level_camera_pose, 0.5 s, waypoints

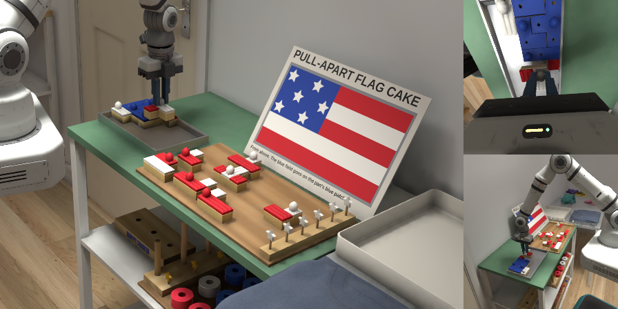R -155 712 1727, 0 100 -1, 78 0 63, 17. Base. Camera 803, 2 45 89, 100 -5 0
R461678682500600499578500563017 B500500500

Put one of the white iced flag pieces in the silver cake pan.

R461687683500600500578500563000
